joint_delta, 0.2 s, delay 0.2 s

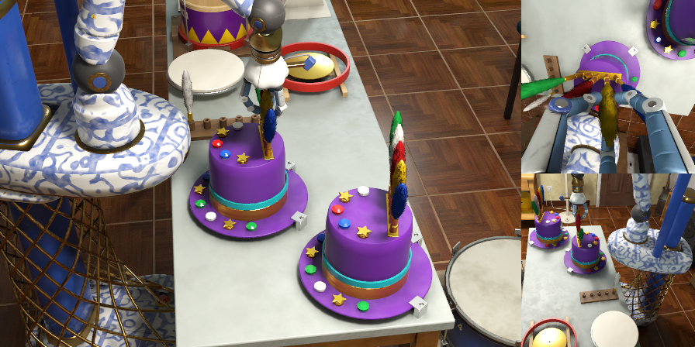R joints -22 10 -29 116 17 60 86, 422 19 314, -5 17 -98, -19 -97 -16, 21, tips 0 -19 146, 16 9 146, -16 9 146. Torso joints 587. Base. Camera 685 -1323 1260, -16 75 -64, 98 19 -2

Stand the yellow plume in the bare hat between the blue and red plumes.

R500502501501501497500503t500498500i501501500m499501500 B500500500
